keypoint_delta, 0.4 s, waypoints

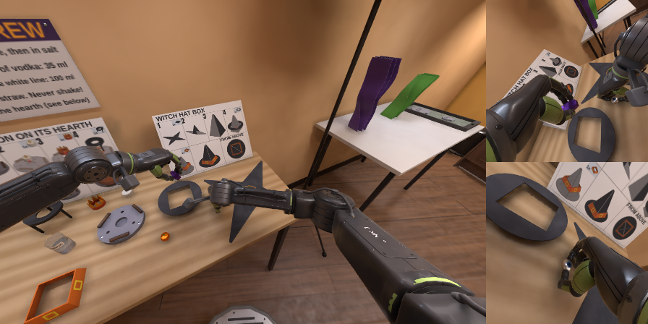R -110 580 386, -1 100 -1, -33 1 94, 11, tips 18 28 106, 18 65 107, 6 44 66, -10 40 59, -21 40 53. L -231 392 383, 18 95 25, -54 31 -78, 15, tips 14 -31 125, 24 -62 126, 6 -61 125, -10 -43 56, -22 -42 51. Base. Head -3 41. Camera 576, 0 66 75, 100 0 0

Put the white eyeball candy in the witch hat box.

R507439485497501509504501489t499502499i501495498m500501496r499502498l500501498 L500500500508496512492505489t501490498i499505499m500503499r500501500l500500500 B500500500
